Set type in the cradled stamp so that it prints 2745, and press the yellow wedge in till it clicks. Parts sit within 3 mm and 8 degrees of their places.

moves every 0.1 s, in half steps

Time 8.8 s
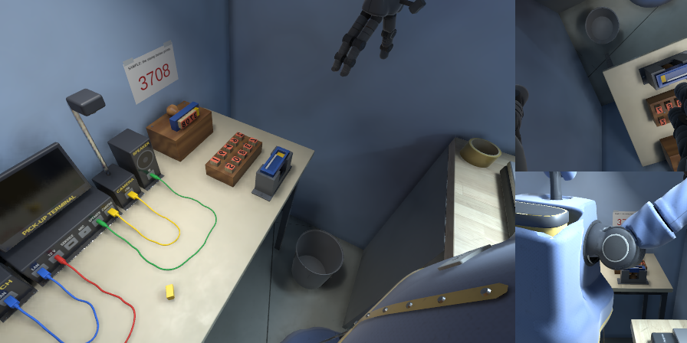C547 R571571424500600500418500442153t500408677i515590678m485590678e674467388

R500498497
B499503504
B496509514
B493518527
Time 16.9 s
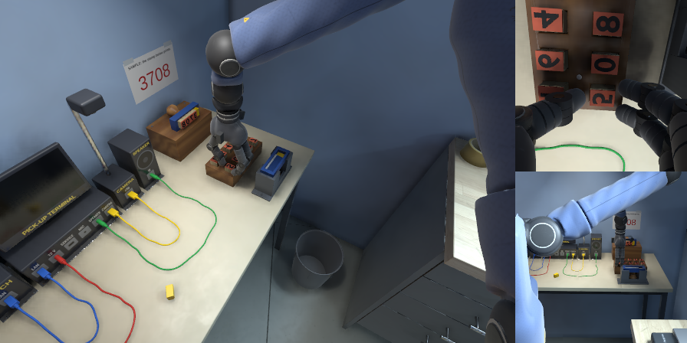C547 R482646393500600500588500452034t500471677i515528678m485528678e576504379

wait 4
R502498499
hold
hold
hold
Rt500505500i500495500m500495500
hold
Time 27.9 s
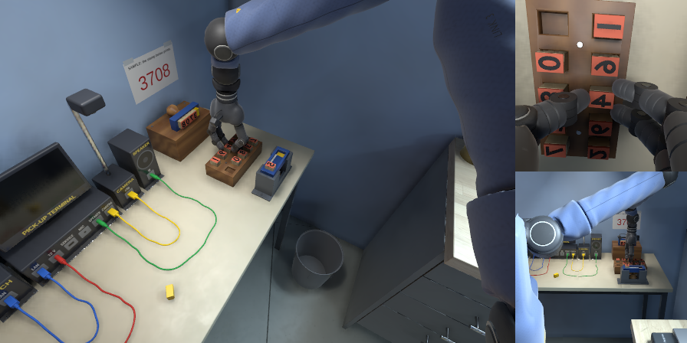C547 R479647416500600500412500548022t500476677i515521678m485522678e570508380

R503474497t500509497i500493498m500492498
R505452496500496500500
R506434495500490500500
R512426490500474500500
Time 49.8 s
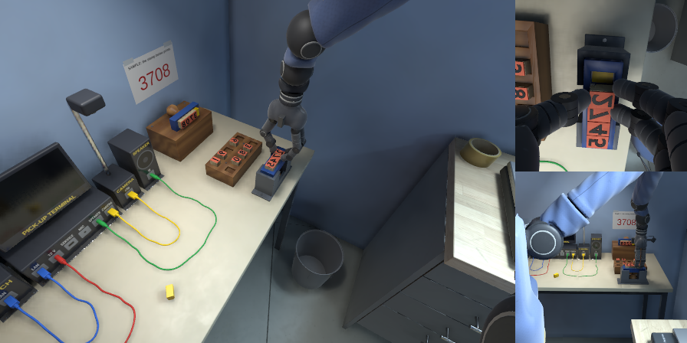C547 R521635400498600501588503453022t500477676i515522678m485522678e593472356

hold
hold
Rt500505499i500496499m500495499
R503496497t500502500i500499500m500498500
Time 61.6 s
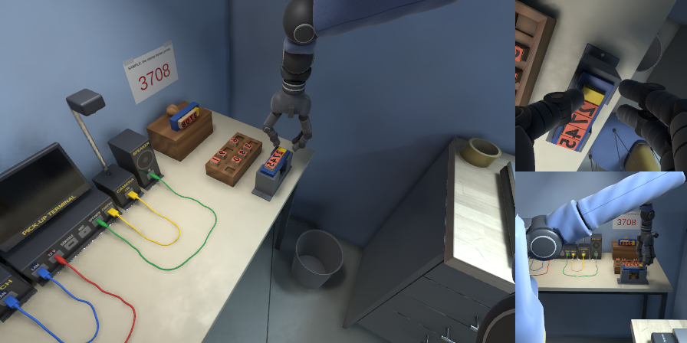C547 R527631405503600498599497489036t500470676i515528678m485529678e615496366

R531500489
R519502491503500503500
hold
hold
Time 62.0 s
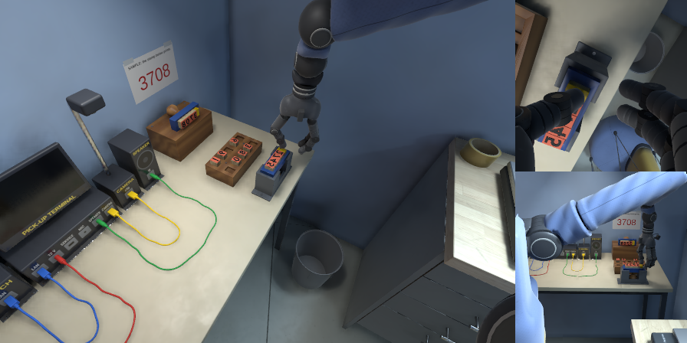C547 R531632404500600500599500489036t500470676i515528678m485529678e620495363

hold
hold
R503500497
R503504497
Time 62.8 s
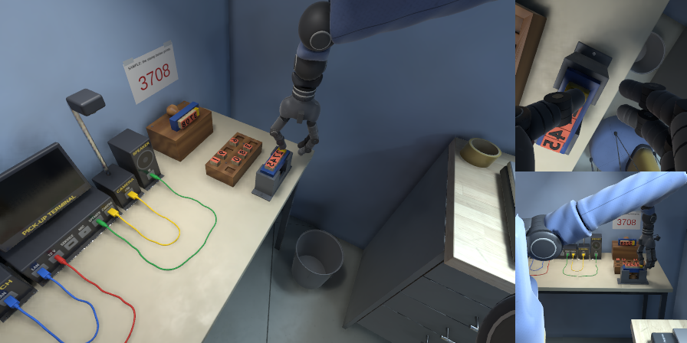C547 R531634404500600500599500489035t500471676i515528678m485529678e620496363

R503512497
R503514497
R503516497
R503518497t500497502
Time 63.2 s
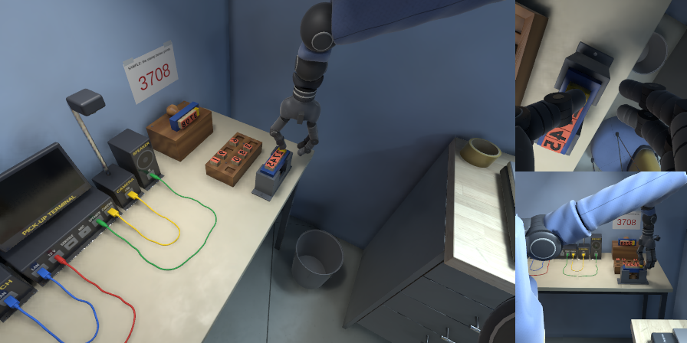C547 R530634404498600501599502489035t500472675i515528678m485529678e621496363

R505520496
R505520496t500496503
Rt500495503
Rt500495504
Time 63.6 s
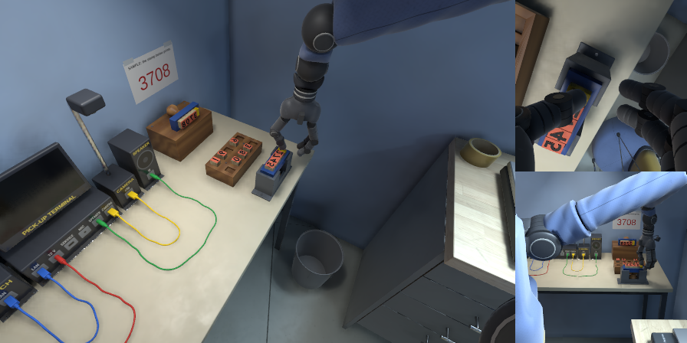C547 R530634404497600501599503489034t500473675i515528678m485529678e621497363

Rt500494504
hold
R505520496t500488503i500505500m500504500
R505512496t500477502i500513500m500512500
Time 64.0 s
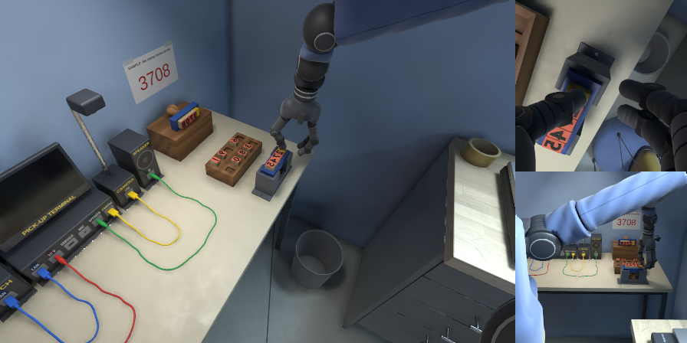C547 R530634404497600501599503489035t500472676i515529678m485530678e621497363

R503502497t500465501i500521500m500520500
R499478496t500462500m500517500
R496452495t500470498m500511500
R492428497t500497499
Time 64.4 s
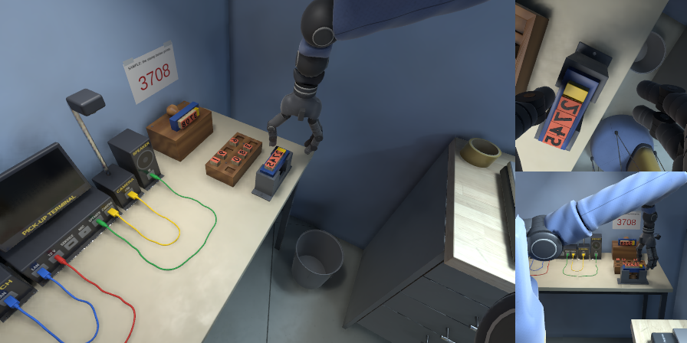C547 R530630404499600500599501489092t500434676i515549678m485549678e621494362

R485420497t500511500
R470424499t500514501
R459434501t500510500
R457452505
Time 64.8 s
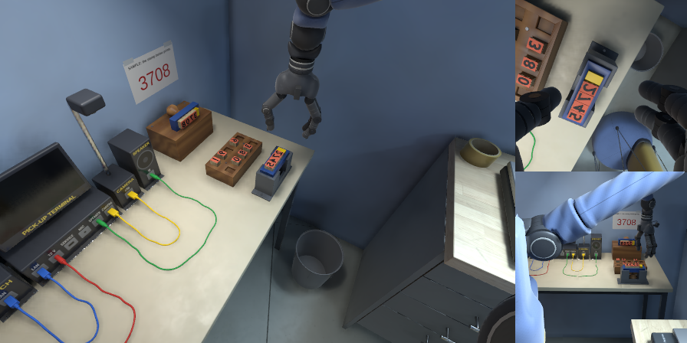C547 R524614405500600501599500489082t500446677i515550678m485550678e617487359

R466470503t500502500
R482484500
R493492498
hold
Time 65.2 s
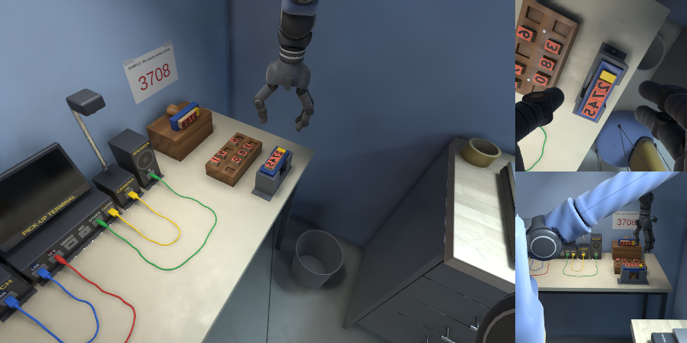C547 R519610406500600500599500489080t500448676i515550678m485550678e613486360

hold
hold
hold
hold
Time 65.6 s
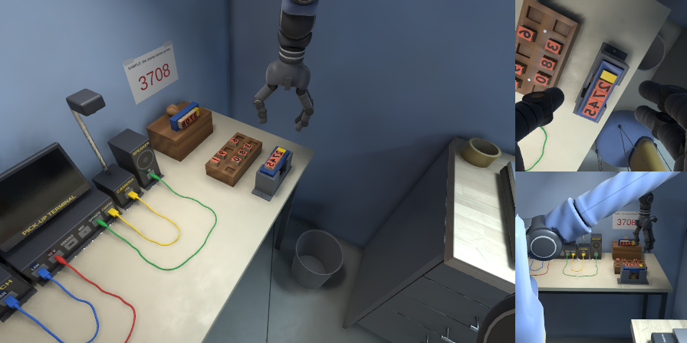C547 R519610406500600500599500489080t500448676i515550678m485550678e613486360

hold
hold
hold
hold
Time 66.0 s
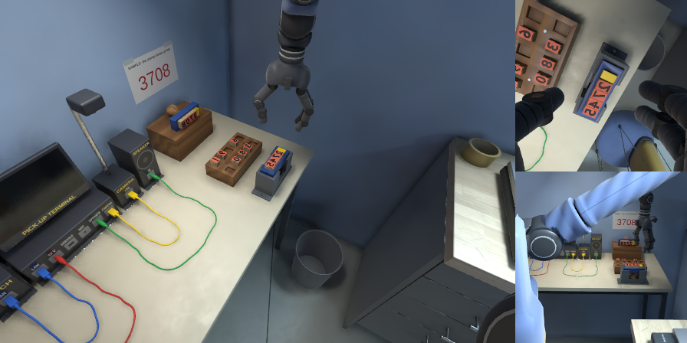C547 R519610406500600500599500489080t500448676i515550678m485550678e613486360

done
